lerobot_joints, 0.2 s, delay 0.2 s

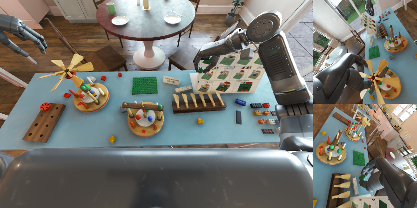R joints 47 47 -28 110 84 -88 -20, 430 -199 333, 0 0 -100, 42 91 0, 13, tips 15 32 124, 23 60 125, 6 59 125, -10 43 56, -22 42 51. L joints 79 73 -54 73 113 -96 -60, 431 471 422, 0 -1 -100, -42 91 0, 44, tips 15 -17 124, 24 -76 125, 6 -76 126, -10 -40 66, -21 -39 60. Torso joints 372. Base. Head 0 62. Camera 56 4 705, 47 0 -88, 0 -100 0
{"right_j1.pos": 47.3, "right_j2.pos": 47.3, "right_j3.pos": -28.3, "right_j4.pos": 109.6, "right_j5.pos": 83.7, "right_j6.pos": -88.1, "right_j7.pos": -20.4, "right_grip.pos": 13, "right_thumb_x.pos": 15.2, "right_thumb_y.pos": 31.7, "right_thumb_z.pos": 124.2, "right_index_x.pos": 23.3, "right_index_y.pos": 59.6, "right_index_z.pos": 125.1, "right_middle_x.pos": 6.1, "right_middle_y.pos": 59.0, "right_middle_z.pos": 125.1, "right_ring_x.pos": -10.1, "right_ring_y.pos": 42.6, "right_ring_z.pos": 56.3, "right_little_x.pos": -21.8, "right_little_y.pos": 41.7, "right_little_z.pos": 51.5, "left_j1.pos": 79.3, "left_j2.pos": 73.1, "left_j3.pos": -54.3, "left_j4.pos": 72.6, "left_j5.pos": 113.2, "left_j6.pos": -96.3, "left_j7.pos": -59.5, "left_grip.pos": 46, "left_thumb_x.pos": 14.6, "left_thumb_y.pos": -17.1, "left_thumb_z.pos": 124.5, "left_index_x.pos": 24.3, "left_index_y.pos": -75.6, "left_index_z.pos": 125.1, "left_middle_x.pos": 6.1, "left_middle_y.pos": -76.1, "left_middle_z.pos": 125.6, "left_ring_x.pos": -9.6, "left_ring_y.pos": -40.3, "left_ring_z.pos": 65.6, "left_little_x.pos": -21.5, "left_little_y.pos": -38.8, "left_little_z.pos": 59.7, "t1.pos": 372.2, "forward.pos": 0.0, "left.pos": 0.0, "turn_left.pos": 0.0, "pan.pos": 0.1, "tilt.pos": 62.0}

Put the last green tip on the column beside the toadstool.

{"right_j1.pos": 47.2, "right_j2.pos": 47.4, "right_j3.pos": -28.2, "right_j4.pos": 109.6, "right_j5.pos": 83.7, "right_j6.pos": -88.0, "right_j7.pos": -20.4, "right_grip.pos": 0, "right_thumb_x.pos": 15.4, "right_thumb_y.pos": 39.1, "right_thumb_z.pos": 122.2, "right_index_x.pos": 22.7, "right_index_y.pos": 55.6, "right_index_z.pos": 124.2, "right_middle_x.pos": 6.0, "right_middle_y.pos": 54.9, "right_middle_z.pos": 123.4, "right_ring_x.pos": -10.2, "right_ring_y.pos": 42.9, "right_ring_z.pos": 56.2, "right_little_x.pos": -21.4, "right_little_y.pos": 41.7, "right_little_z.pos": 51.4, "left_j1.pos": 79.3, "left_j2.pos": 73.0, "left_j3.pos": -54.4, "left_j4.pos": 72.6, "left_j5.pos": 113.1, "left_j6.pos": -96.4, "left_j7.pos": -59.5, "left_grip.pos": 46, "left_thumb_x.pos": 14.7, "left_thumb_y.pos": -16.5, "left_thumb_z.pos": 124.5, "left_index_x.pos": 24.3, "left_index_y.pos": -75.3, "left_index_z.pos": 125.0, "left_middle_x.pos": 6.0, "left_middle_y.pos": -76.0, "left_middle_z.pos": 125.6, "left_ring_x.pos": -9.7, "left_ring_y.pos": -39.5, "left_ring_z.pos": 65.4, "left_little_x.pos": -20.8, "left_little_y.pos": -39.5, "left_little_z.pos": 58.8, "t1.pos": 372.2, "forward.pos": -1.0, "left.pos": 1.7, "turn_left.pos": 1.5, "pan.pos": 0.1, "tilt.pos": 62.0}
